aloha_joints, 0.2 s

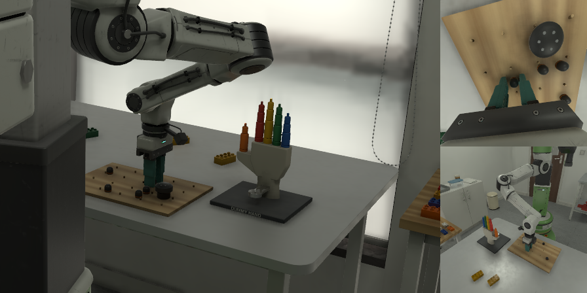R joints 41 83 -122 105 73 -62 1, 818 17 23, 0 0 -100, -94 34 0, 26. Torso joints 414. Base. Camera -857 -366 651, 95 12 -29, 15 -99 6
[0.717, 1.457, -2.126, 1.840, 1.282, -1.078, 0.010, 0.28, 0.414, 0.000, 0.000, 0.000]

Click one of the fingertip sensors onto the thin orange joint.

[0.717, 1.457, -2.126, 1.840, 1.282, -1.078, 0.010, 0.02, 0.414, 0.000, 0.000, 0.000]
